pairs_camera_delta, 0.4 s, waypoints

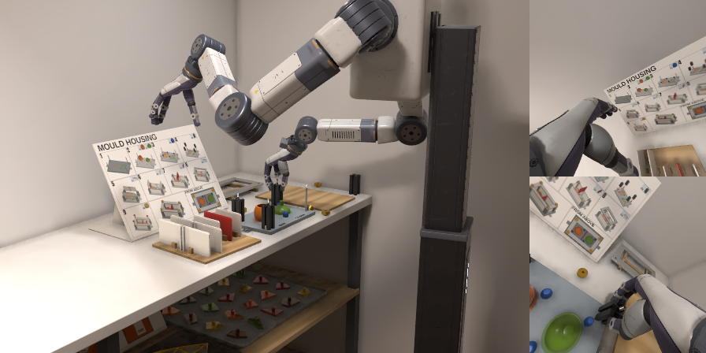R 40 33 2261, 1 97 25, -81 -14 56, 22, tips 14 28 124, 24 65 126, 6 65 126, -10 43 55, -22 42 51. L -241 -154 1919, 0 97 25, 93 9 -35, 96, tips 15 12 123, 21 -106 124, 4 -106 125, -13 -107 122, -28 -104 102. Base. Camera 666, 0 -97 -25

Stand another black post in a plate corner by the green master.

R: position x=+0 y=-1 z=+0 grip=+12 thumb thumb_x=+0 thumb_y=-8 thumb_z=+0 index index_x=+0 index_y=+8 index_z=+0 middle middle_x=+0 middle_y=+8 middle_z=+0 ring ring_x=+0 ring_y=-1 ring_z=+2 little little_x=+0 little_y=-1 little_z=+1 | L: position x=+0 y=+0 z=+0 | base forward=+0 left=+0 turn_left=+0.0
